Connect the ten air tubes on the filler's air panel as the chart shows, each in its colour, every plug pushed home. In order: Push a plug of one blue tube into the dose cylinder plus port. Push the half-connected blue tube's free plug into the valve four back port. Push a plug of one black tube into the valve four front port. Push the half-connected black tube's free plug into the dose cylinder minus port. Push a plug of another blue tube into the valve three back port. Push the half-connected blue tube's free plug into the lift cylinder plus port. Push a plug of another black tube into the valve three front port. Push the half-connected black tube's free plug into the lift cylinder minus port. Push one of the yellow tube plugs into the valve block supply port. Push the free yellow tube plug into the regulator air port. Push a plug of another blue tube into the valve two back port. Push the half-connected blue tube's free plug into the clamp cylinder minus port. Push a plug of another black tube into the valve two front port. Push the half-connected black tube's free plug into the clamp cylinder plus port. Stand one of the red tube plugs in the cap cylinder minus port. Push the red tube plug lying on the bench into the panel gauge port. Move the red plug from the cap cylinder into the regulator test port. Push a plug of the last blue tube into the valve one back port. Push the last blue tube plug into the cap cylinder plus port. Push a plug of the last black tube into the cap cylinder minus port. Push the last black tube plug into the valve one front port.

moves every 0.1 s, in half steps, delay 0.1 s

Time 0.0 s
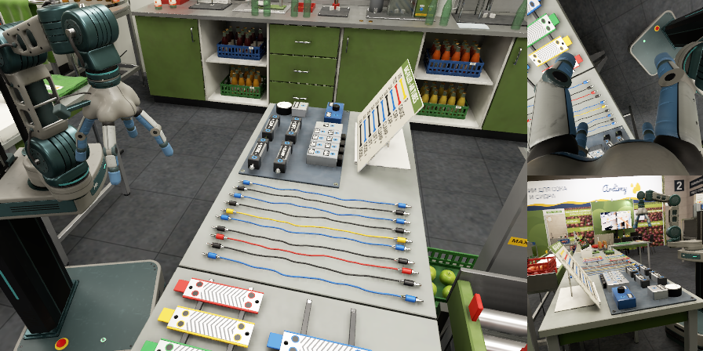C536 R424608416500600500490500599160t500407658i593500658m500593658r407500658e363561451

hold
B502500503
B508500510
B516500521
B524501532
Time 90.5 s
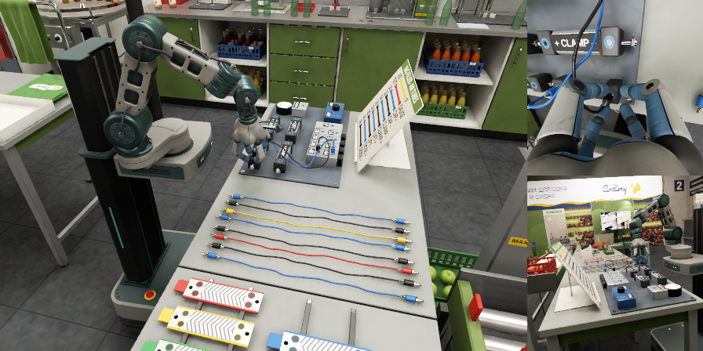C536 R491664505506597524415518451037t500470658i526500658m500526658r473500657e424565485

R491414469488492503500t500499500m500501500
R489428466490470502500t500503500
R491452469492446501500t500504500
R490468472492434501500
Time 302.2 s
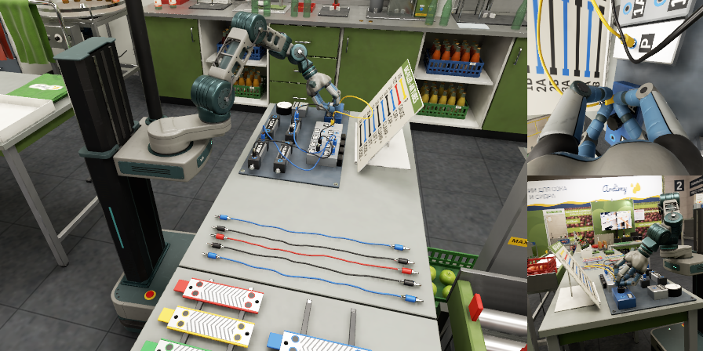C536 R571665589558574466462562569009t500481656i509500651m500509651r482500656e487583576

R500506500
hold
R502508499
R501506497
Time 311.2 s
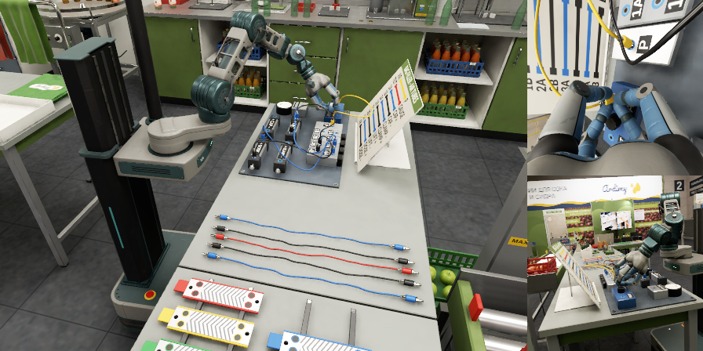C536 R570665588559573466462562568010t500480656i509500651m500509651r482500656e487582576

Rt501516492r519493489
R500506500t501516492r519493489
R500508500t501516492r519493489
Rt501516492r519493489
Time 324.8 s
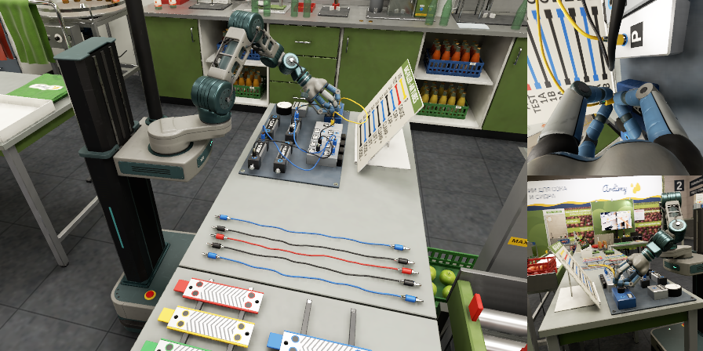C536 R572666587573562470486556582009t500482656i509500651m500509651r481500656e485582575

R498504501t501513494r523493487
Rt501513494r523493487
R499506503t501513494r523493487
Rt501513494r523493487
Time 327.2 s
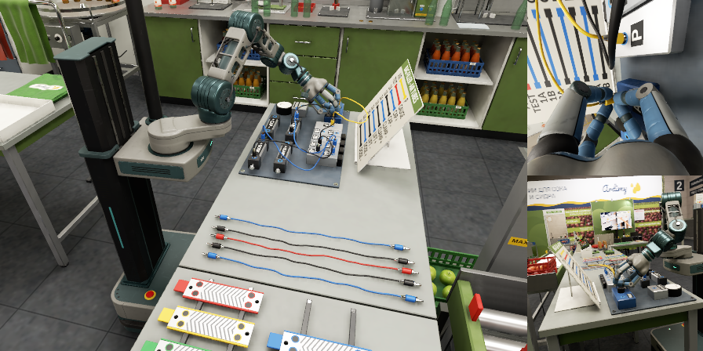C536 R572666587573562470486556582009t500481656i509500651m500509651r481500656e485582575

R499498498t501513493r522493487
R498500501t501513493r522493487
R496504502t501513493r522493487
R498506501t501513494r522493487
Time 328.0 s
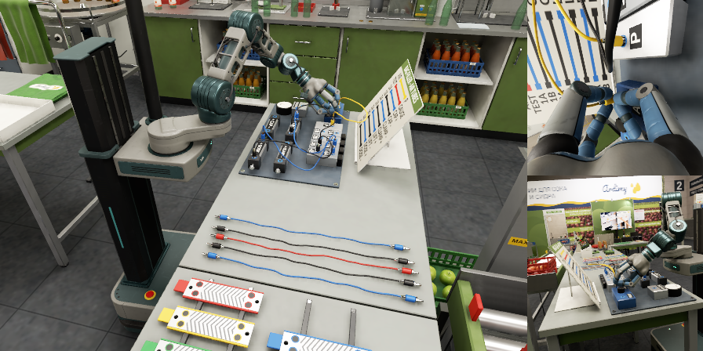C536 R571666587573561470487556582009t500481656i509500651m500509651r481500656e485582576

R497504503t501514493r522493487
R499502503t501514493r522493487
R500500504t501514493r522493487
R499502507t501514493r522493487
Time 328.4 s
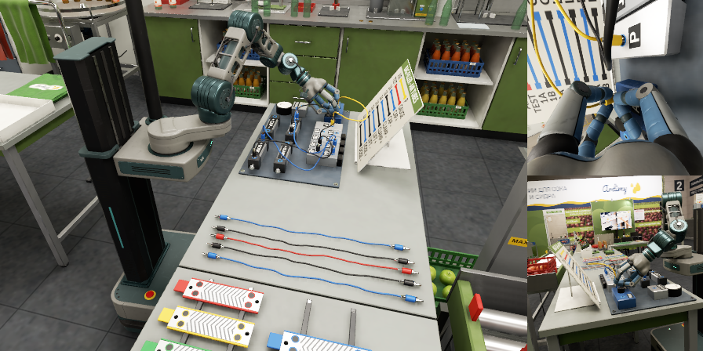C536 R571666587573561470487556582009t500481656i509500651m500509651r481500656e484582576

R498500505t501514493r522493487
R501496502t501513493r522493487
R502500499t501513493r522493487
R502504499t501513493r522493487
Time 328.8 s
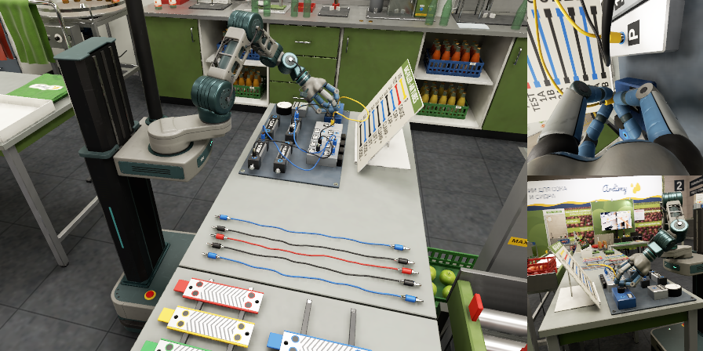C536 R571665588573562470486556582009t500481656i509500651m500509651r481500656e484582576

R500506500t501513494r522493487
R500508500t501513494r522493487
Rt501514494r522493487
R502506499t501514493r522493487
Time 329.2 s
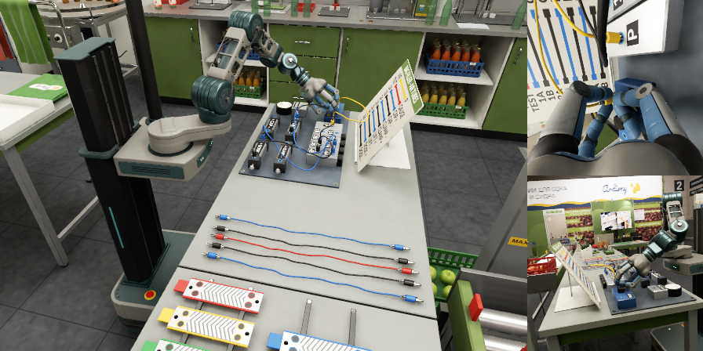C536 R571666588573562470486556582008t500481656i508500651m500508651r482500656e485582576

R502506499499500503500t502514493m500489493r521493487
R500506500497500503500t502514493i488500493r521493488
R500508500497502503500t502514494m500488493r521493488
Rt502514493r521493488
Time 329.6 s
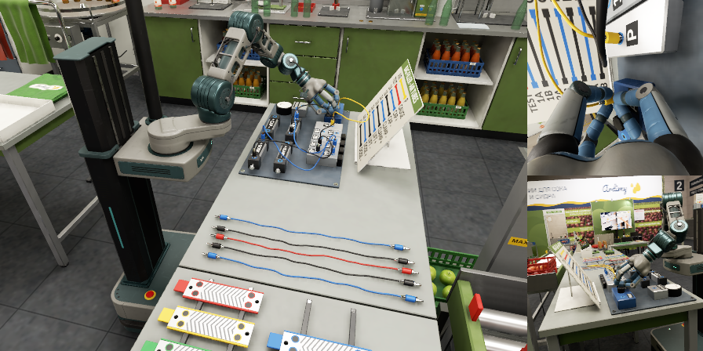C536 R571667588572562469486557581009t500481656i509500652m500509651r482500655e485583577

R502508499499500503500t502514493r521493488
R502508499496500502500t502514493m500487492r521493488
Rt502514493r521493488
R502508499t502514493r521493488
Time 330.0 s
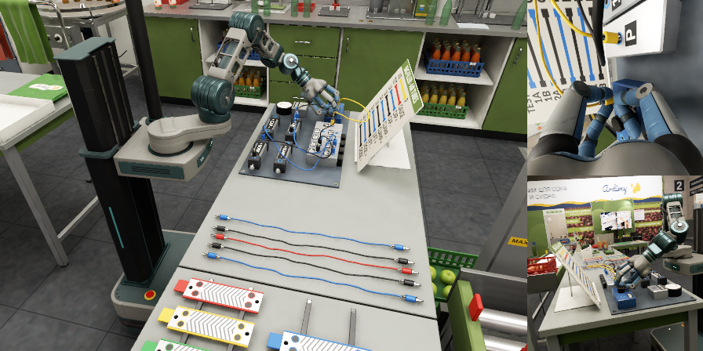C536 R571667588571562468486558580010t500481656i509500652m500509652r482500655e485584578

R502508499499500503500t502514493r521493488
R502508499496502502500t502514493r521493488
Rt502514493r521492488
R500500500500500500500t502514493r521492488
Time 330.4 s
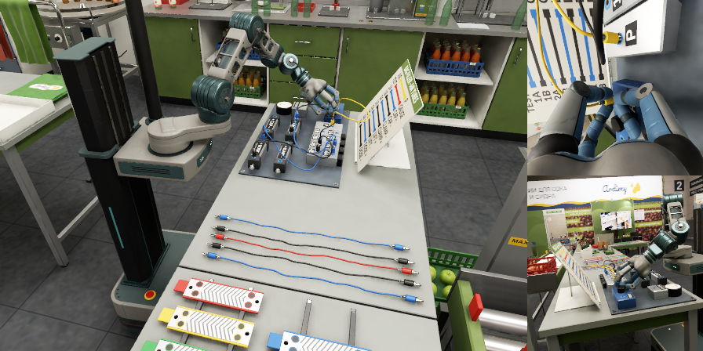C536 R571667589571562466487559580010t500481656i509500652m500509652r482500655e485585579

R502500499503498501500t502514493r521492488
R502502499t502514493r521492488
Rt502514493r521492488
Rt502514493r521492488
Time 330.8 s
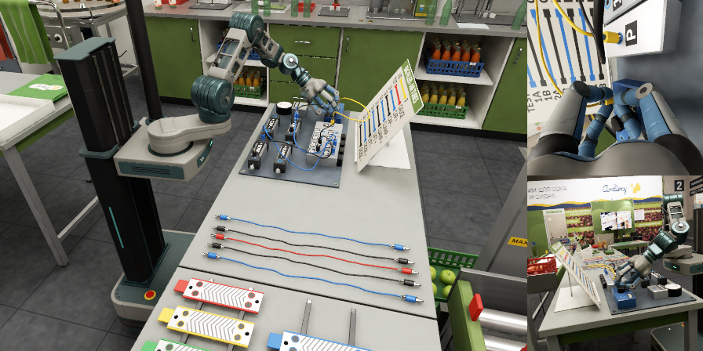C536 R571667589571562467486558580010t500481656i509500652m500509652r482500655e485584578

Rt501510496i491500495m500491495r515497493
Rt500503499i497500499m500497499r504498498
R502502499502500504500t500499500i501500500m500501500r499500500
R502498499507500515500t500500499i500500499m500500499r500500499
R504496498513502525500t500501499i499500499m500499499r501500499
R503494497516502530500
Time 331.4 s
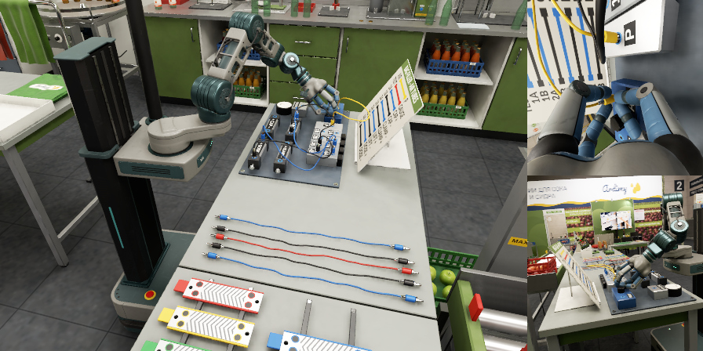C536 R570667589567568469482555582014t500479656i511500653m500512652r480500656e486582575

R504492498517500532500t500498501i508500504m500508504r498500501
R504492498517500532500t500501499i503500502m500504502r503500499
R503492497517500532500t500505498i498500500m500498500r508500497
R501494497517500532500t500507497i493500497m500493497r510500496
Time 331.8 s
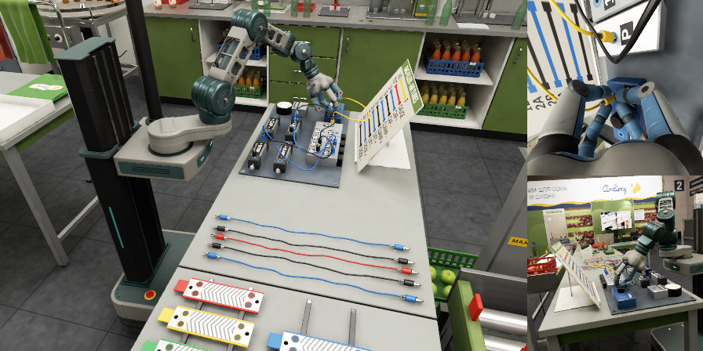C536 R570666589549584477472540587019t500478656i515500655m500516655r479500656e490579567

R502494499518500531500t500507497i492500496m500492496r511500495
R502494499518500531500t500506498i496500498m500496498r509500496
R501494497515500528500t500504498i499500499m500499499r507500497
R501496497508500518500t500503499i501500500m500500501r505500498
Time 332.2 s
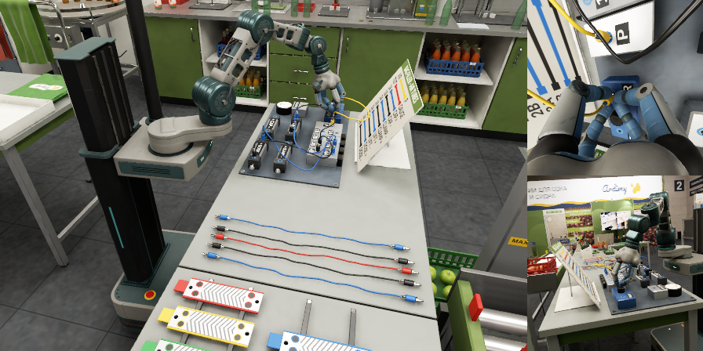C536 R570666589528595488465522591013t500479656i511500653m500511653r481500656e495580561

R500498500t500502499i501500501m500501501r504500498
Ri502500501m500502501r503500498
Rt500505498i497500499m500498499r507500497
Rt500512494i486500492m500487492r518500490
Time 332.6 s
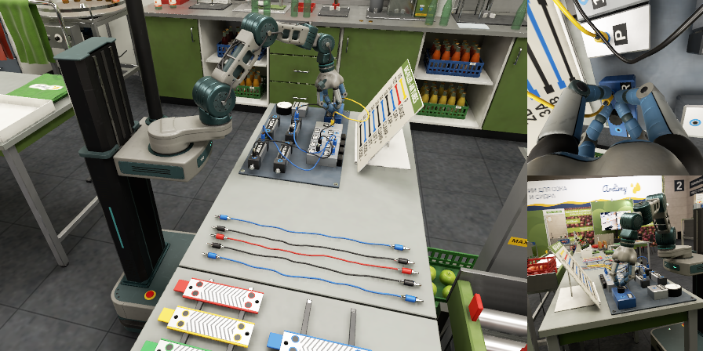C536 R570665589523597490464518592015t500479656i513500654m500513654r480500656e496581561

Rt500520489i476500483m500476483r529500482
Rr529500481
Rt500519490i479500485m500478485
R499504498
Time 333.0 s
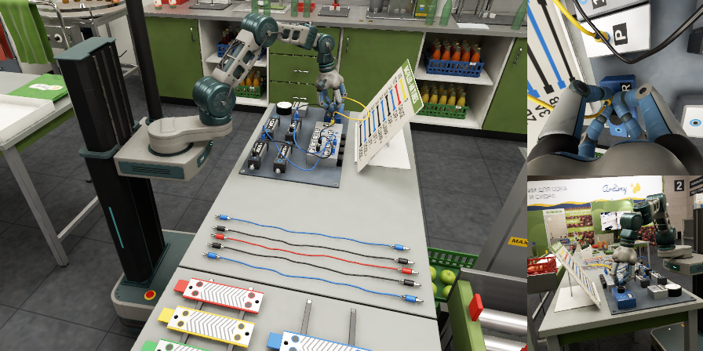C536 R570665589523597490464518592010t500481655i508500652m500509652r483500655e496581561

R499508498
R500512500
R500516500500500500500
R499518498
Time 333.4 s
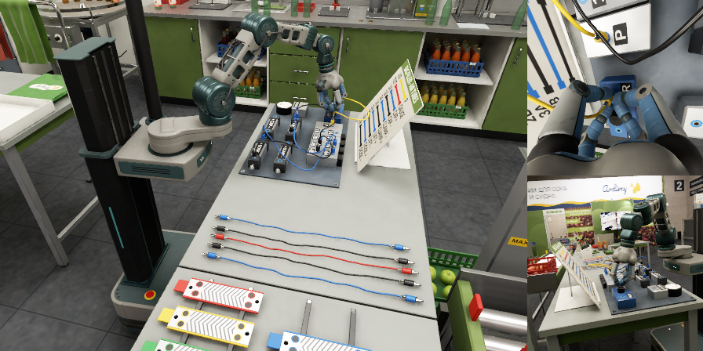C536 R570666589524597490465518592009t500481655i508500652m500509652r483500655e496581561

R499520498
R499522498
R499524498
hold
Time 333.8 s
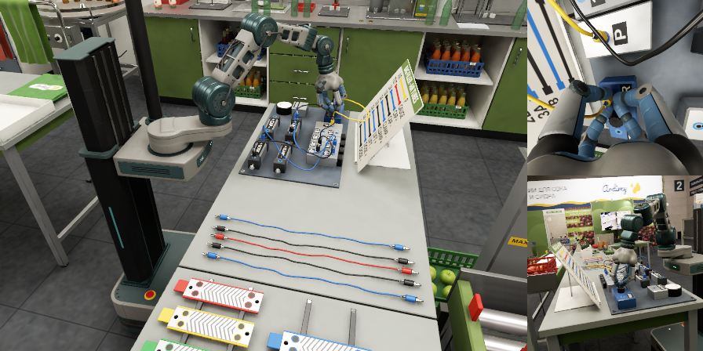C536 R570667589525596490465519592009t500481655i508500652m500509652r483500654e497581561

hold
hold
Rt500519490r527499483
R499514498
R499508498
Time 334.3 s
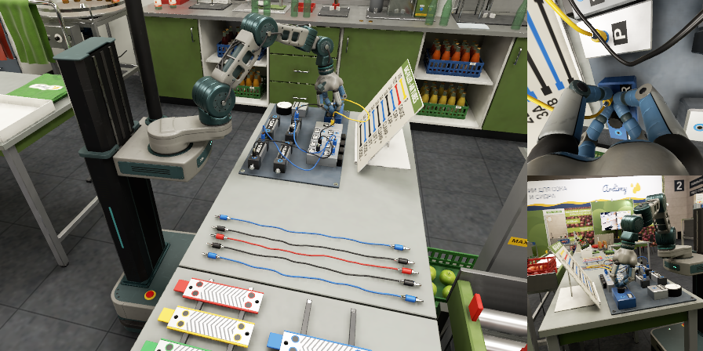C536 R570667589525596490465519592009t500481655i508500652m500509652r483500654e496581561

R499506498t500511495i488500493m500488493r516499492
Rt500501499i499500499m500499499r502500499
R499494498t500498500i502500500m500502500r498500500
R501470497t500496500i504500500m500504500r497500500
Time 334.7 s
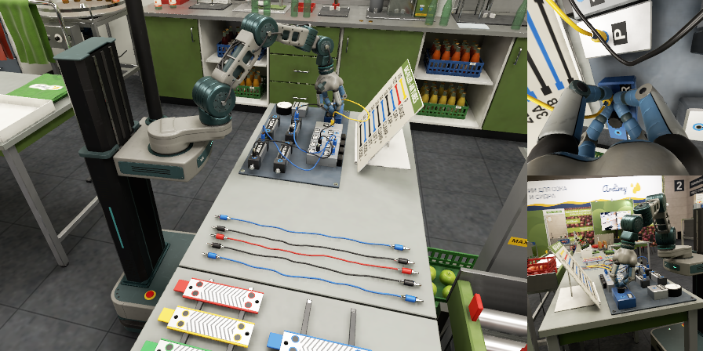C536 R570667589524596490464519592012t500479655i510500653m500511653r481500655e496581561

R500436496r498500499
R493402494
R484390488t500499501i508500502m500508502r497500501
R475390474t500498501i511500503m500510503r496500502
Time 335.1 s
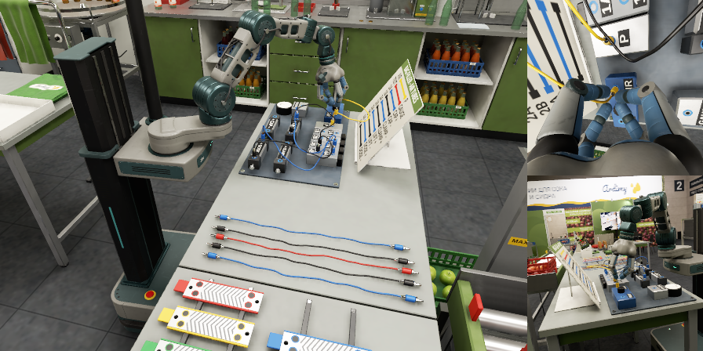C536 R569652588524597490464518592019t500476655i513500652m500514653r479500655e492577560

R467406447497510499500t500498502i511500504m500510504r495500503
R461436419497528499500t500498501i508500503m500507503r496500502
R463468398497546499500i505500502m500505502
R472490383498560501500
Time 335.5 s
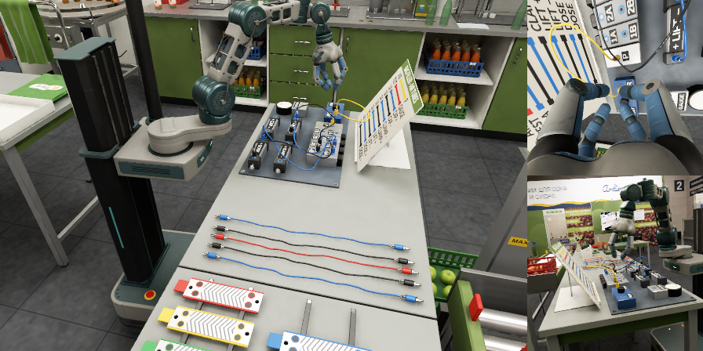C536 R562634575524596487477519596032t500474657i525500656m500524657r474500657e484569553

R480502377502568505500i502500501r499500500
R486510375509570509500
R488512372514568511500
R492514370518566512500
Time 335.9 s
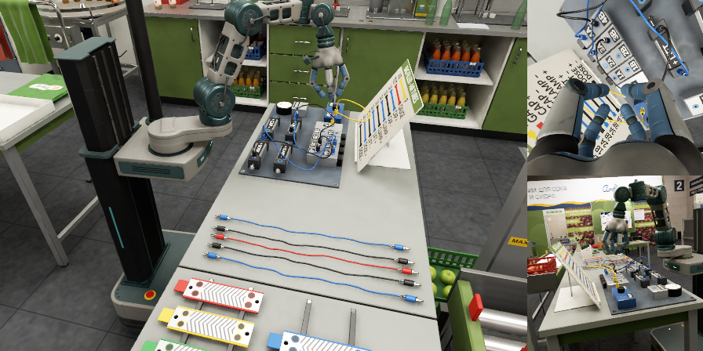C536 R559635549512598482524514596034t500473657i527500657m500526657r473500657e486568541

R495516373521564508500
R500514373522562505500
R502512372523560503500
R502514372524560500500
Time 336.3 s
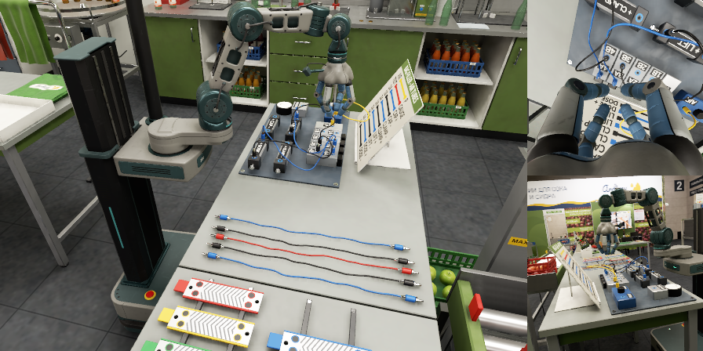C536 R558638522500600494565504576034t500473657i527500658m500526657r473500657e487567521

R504514371526560495500
R506514372527560492500
R508514371526560490500
R511516372525558487500
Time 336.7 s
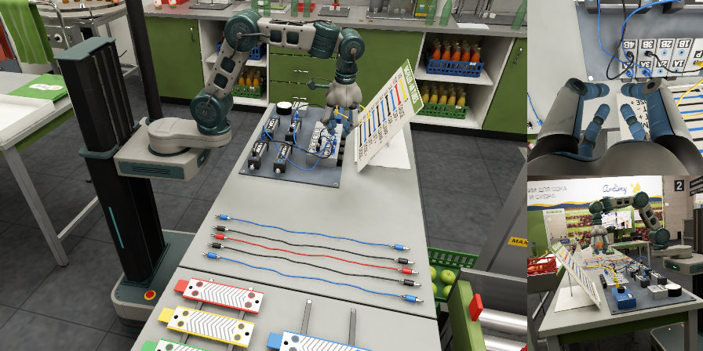C536 R560641495504599511592492539034t500473657i527500658m500526657r473500657e489570501

R512516374524558485500
R514516375522558481500
R517516376521558479500
R518514378518560477500
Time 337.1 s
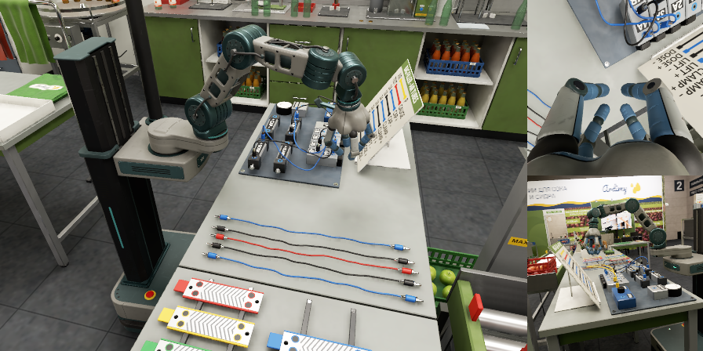C536 R563644468522595521598478495034t500473657i527500658m500526657r473500657e487575481

R521514376515560474500
R523516380513560470500
R527518380510560469500
R530518381505560467500
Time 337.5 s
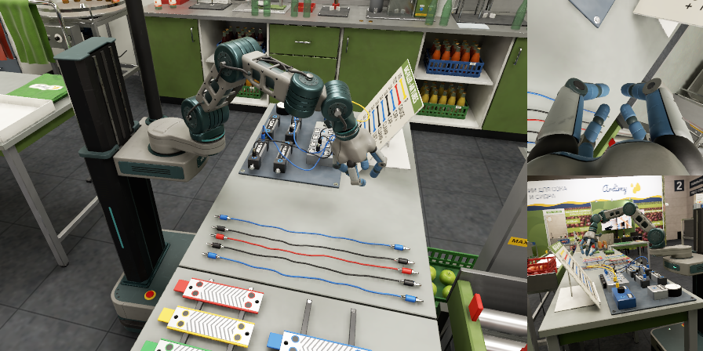C536 R569647442548587516580465451034t500473657i527500658m500526657r473500657e483578471

R532520387502560466500
R533522393498560466500
R531526403495550465500
R530530421492534467500
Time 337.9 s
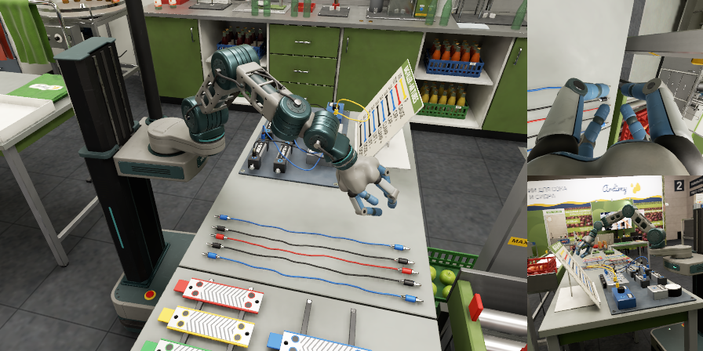C536 R576651418568572493542452423034t500473657i527500658m500527657r473500657e484581467

R524534437491520471500
R519540459493508479500
R513534479494502487500
R506518493497500493500
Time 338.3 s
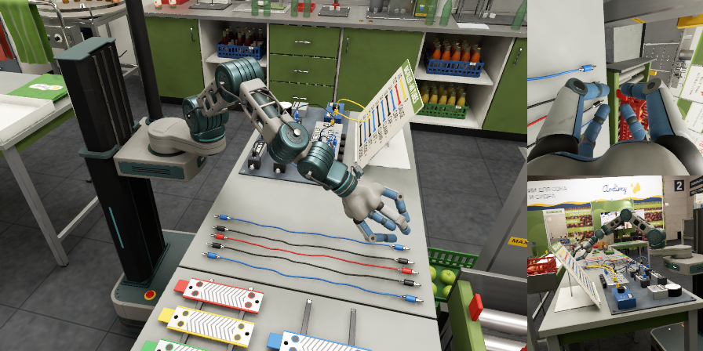C536 R581659406578559481524443421034t500473657i527500658m500527657r473500657e486588461

hold
hold
hold
R503500501
R503500503
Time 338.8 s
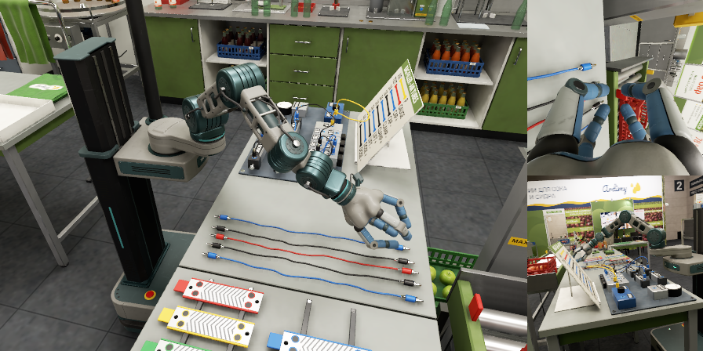C536 R581660405580557480522442422034t500473657i527500658m500527657r473500657e486588461

R512508517
R521518532
R530534543
R532546543498502501500
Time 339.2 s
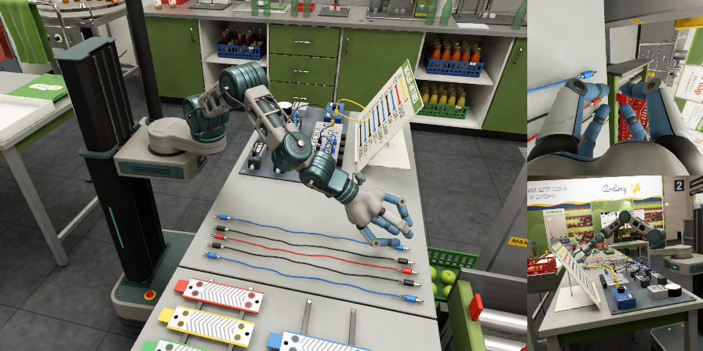C536 R585664411580557481522442422034t500473657i527500658m500527657r473500657e489589464

R526554528
R515554515
R506544504
R503532501t500504500i495500500m500496500r504500500
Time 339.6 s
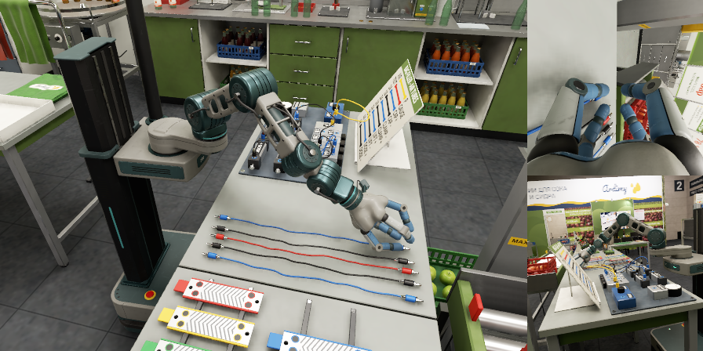C536 R589675415579557479522442422034t500473657i527500658m500527657r473500657e494594464

R501522502r505500500
R500518500t500504500i495500500m500496500
R499516498t500504500i495500500m500496500r505500500
R500518500t500501501i495500500m500496501r501500501
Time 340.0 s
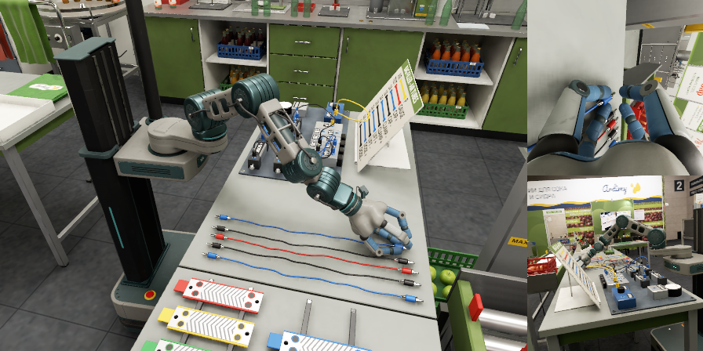C536 R589678415580557479521441422024t500479657i522500658m500522657r479500657e495597463

R500518500t500498501m500496501r498500501
Ri496500500m500495500
Rt500503499i494500497m500495497r505500498
Rt500507497i488500493m500489493r512500494
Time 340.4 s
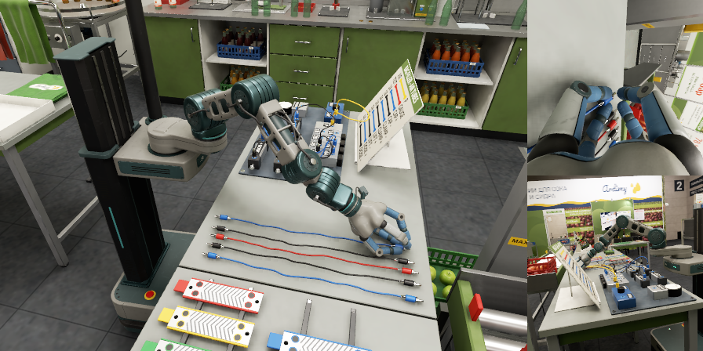C536 R589678415580556479521441422018t500480657i517500657m500517657r480500657e495597463

Rt500511495i483500490m500484490r518500491
R500504500i487500492m500487492
R500482500i491500495m500491495
R500468500
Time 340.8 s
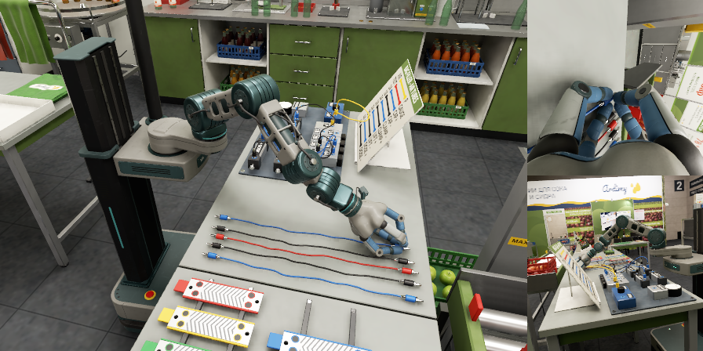C536 R589677415579557479522442422010t500481656i509500653m500511653r481500656e495596464

R498474501t500506498i497500499m500497499r512500495
Rt500503499i502500501m500502501r507500498
hold
Rr507500497
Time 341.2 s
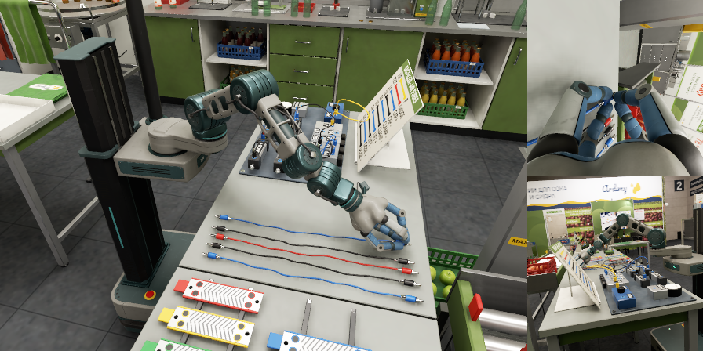C536 R589674415579557479522442422014t500480657i511500654m500513654r481500657e494594464

hold
R501488502
R500466504
R499440518
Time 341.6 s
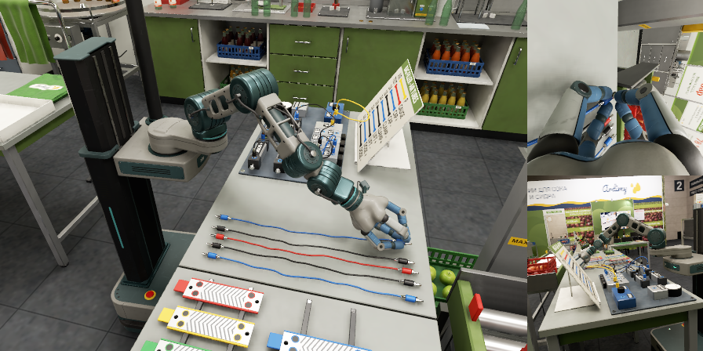C536 R589671415579557479522442422014t500480657i511500654m500513654r481500657e493592466

R500422539
R500414564502498505500t500505498i498500499m500498499r508500496
R496420583504498514500t500507497i496500498m500496498r510500495
R491430598505490520500t500508496i494500497m500494497r512500494
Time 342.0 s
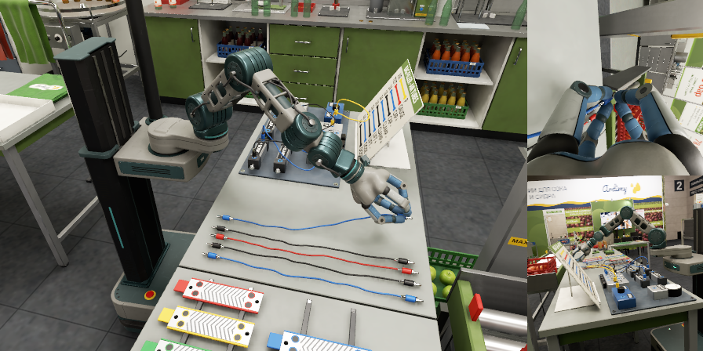C536 R588654428577561481525443421013t500480657i511500654m500513654r481500657e489579478

R489442608504474523500t500509496i493500496m500493496r514500493
R486452610504462524500t500510495i492500495m500492495r515500492
R484460610503456527500t500511494i491500494m500490494r517500491
R483464613501452530500i491500495m500491495
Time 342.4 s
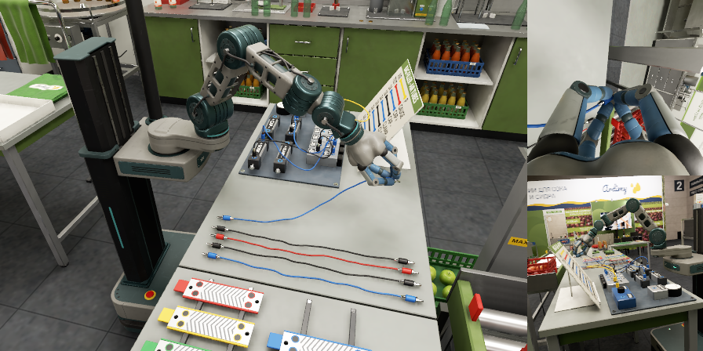C536 R585643451568573499551451429011t500481656i509500652m500511653r482500656e485572488

R480470616498448529500t500511495
R478476617495446528500
R476480618493444529500
R476482618490442531500
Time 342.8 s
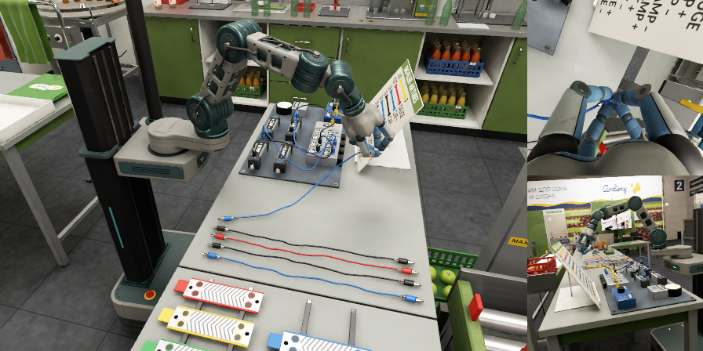C536 R579638476548586518583463457012t500480657i509500653m500511653r483500656e486570492

R474486619486440528500
R475492616484440527500
R475496614479438527500
R477498609476438524500
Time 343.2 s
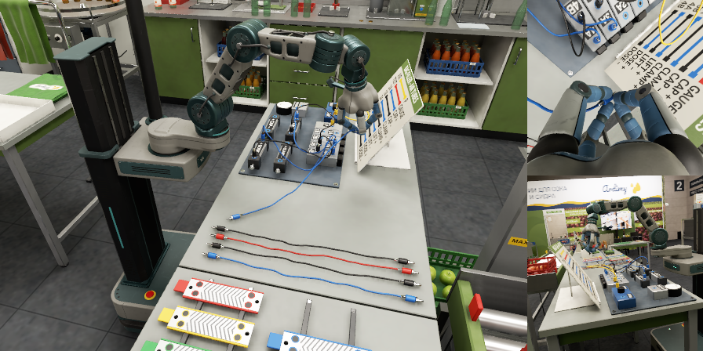C536 R573636501521596521598479501012t500480657i509500653m500511653r483500656e492572499

R477502605474438520500
R479504595474442516500e514496586
R485506579476450511500e493484597
R486506566477456508500e486482590
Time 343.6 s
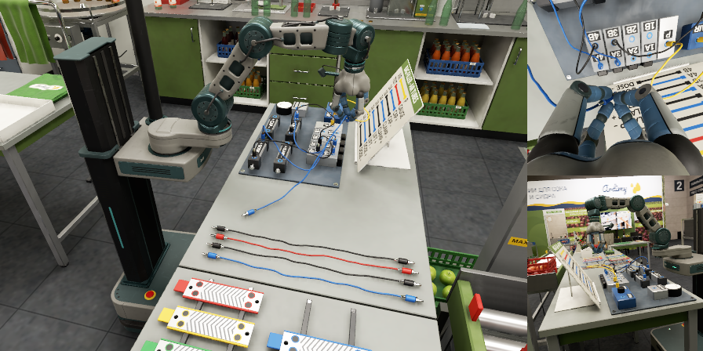C536 R568636520504600508590493544012t500480657i509500653m500511653r484500655e495572515

R488504556479458507500e490490581
R491504548478462505500t500512494r514500492
R493508547477464502500
R489512549476460500500
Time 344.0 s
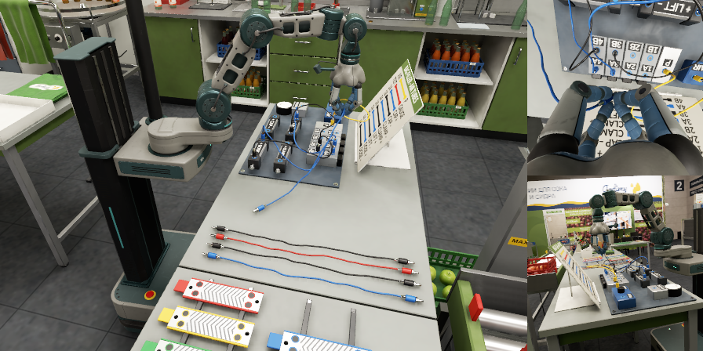C536 R566637530500600494574504567012t500480657i509500653m500511653r484500655e495572531

R487520554471452498500
R490526557463446497500
R493530549462444493500
R499532538463448490500
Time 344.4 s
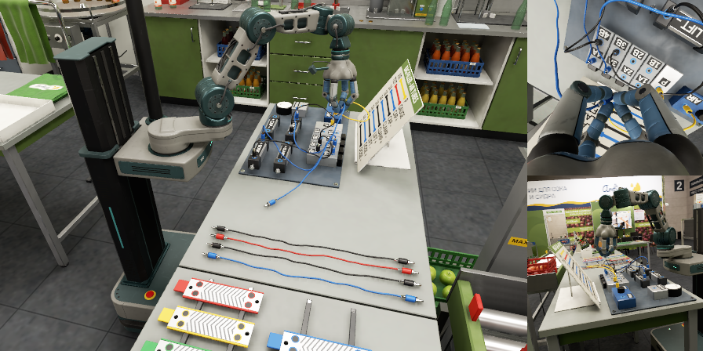C536 R565641541510596474544519588012t500480657i509500653m500511653r484500655e493573546

R507534525466462487500
R513538520467476484500
R514538511471488484500
R511534504476496486500
